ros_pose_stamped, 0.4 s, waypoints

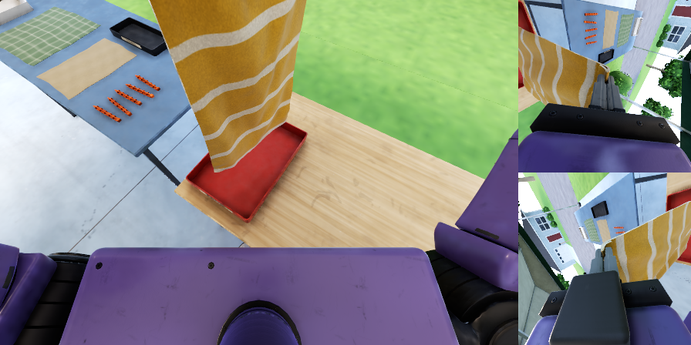R 640 -118 701, 56 60 -57, -39 -41 -82, 6. L 406 102 703, 57 59 -57, 39 41 82, 4. Base. Head 0 64. Camera 114 0 734, 43 0 -90, 0 -100 0
right_pose: {position: {x: 0.6396, y: -0.1175, z: 0.7009}, orientation: {x: -0.823, y: 0.329, z: -0.171, w: 0.430}}
right_gripper: {position: 0.0057}
left_pose: {position: {x: 0.4062, y: 0.1017, z: 0.7026}, orientation: {x: 0.331, y: 0.822, z: 0.429, w: 0.174}}
left_gripper: {position: 0.0041}
base: {forward: 0.0000, left: 0.0000, turn_left: 0.000}
head: {pan: -0.001, tilt: 1.120}

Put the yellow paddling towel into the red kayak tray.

right_pose: {position: {x: 0.6377, y: -0.1178, z: 0.7021}, orientation: {x: -0.823, y: 0.329, z: -0.172, w: 0.431}}
right_gripper: {position: 0.0071}
left_pose: {position: {x: 0.4043, y: 0.1015, z: 0.7033}, orientation: {x: 0.329, y: 0.823, z: 0.429, w: 0.175}}
left_gripper: {position: 0.0013}
base: {forward: 0.0363, left: 0.0025, turn_left: 0.145}
head: {pan: 0.000, tilt: 1.118}
